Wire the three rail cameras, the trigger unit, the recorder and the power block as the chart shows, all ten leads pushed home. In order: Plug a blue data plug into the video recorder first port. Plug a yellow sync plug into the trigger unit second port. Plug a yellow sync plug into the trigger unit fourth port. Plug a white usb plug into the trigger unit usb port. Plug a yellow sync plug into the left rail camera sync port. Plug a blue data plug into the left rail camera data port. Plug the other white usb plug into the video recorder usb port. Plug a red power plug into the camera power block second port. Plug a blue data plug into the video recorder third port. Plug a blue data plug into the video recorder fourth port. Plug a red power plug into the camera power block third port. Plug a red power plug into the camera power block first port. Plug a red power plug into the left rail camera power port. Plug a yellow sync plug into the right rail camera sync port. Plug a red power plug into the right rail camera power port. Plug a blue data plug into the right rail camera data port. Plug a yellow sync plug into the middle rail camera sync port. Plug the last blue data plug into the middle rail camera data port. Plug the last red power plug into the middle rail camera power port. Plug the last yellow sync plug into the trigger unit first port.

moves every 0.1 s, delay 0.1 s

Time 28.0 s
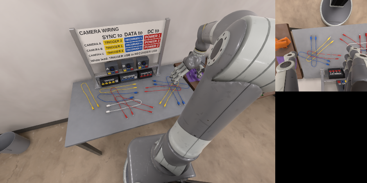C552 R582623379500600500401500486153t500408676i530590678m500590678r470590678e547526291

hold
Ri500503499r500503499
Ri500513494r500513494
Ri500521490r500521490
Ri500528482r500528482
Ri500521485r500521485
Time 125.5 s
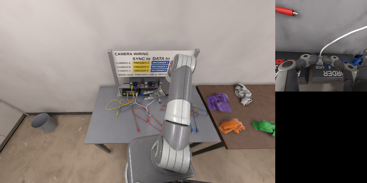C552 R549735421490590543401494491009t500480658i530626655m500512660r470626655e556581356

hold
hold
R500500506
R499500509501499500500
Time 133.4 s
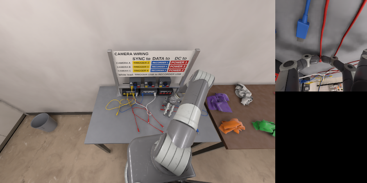C552 R571742394449586495488488401004t500483658i530626655m500511660r470626656e585599349

R467478492497522501500
R460482492496527501500e497466490
R460487492495529502500e501473488
R469490494495530503500
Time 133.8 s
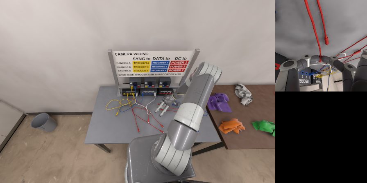C552 R555734392449586510451482415004t500483658i530626655m500511660r470626656e584584345

R481492498496530503500
R504494504497530503500
R524496509497530504500
R535497512498530505500e531504477
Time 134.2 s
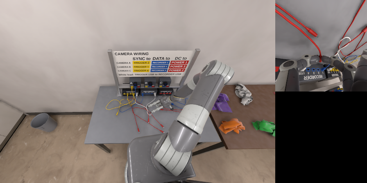C552 R556731393455585528419474448004t500483658i530626655m500511660r470626656e591581338

R539499514498530505500e533508475
R538500518499529504500e530511477
R534502522499527504500e526515481
R523507526500519503500e516518492
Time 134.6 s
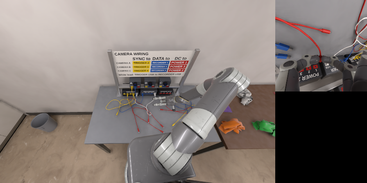C552 R572732402466583544406467489004t500483658i530626655m500511660r470626656e603585329

R512510529501511501500
R503509525501505500500
R499506518501502500500
R500503509
